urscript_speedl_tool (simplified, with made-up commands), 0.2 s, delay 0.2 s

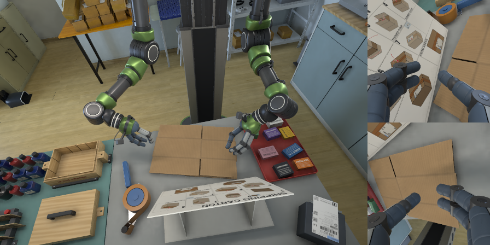R -236 675 427, 44 89 -9, -87 45 18, 24, tips 0 -21 146, 12 20 146, -12 20 146. L 119 655 362, -66 50 -56, -30 51 81, 26, tips 0 22 146, 12 -21 147, -12 -21 147. Base. Camera 1611, -8 79 61, 99 11 0

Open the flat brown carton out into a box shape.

right: speedl(in_tool([0.000, 0.000, 0.000, 0.00, 0.00, 0.00]), a=5)
right: rq_move(206)
right: set_thumb([0.000, 0.000, 0.000])
right: set_index([0.000, 0.000, 0.000])
right: set_middle([0.000, 0.000, 0.000])
left: speedl(in_tool([0.000, 0.000, 0.000, 0.00, 0.00, 0.00]), a=5)
left: rq_move(202)
left: set_thumb([0.000, 0.000, 0.000])
left: set_index([0.000, 0.000, 0.000])
left: set_middle([0.000, 0.000, 0.000])
set_base([0.000, 0.000, 0.00])
